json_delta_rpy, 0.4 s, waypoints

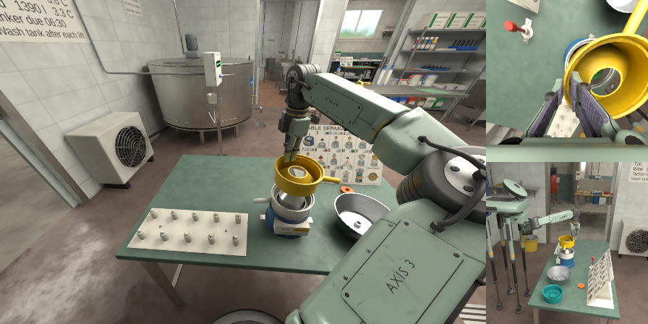R 734 -124 271, 0 0 -100, -94 -34 0, 11. Base. Camera 243 6 587, 81 5 -58, 6 -100 0

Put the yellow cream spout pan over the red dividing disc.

{"arm": {"position": {"x": 1.4, "y": -0.6, "z": -30.6}, "rotation": {"roll": -0.1, "pitch": 1.0, "yaw": 0.5}, "grip": 0.00}}
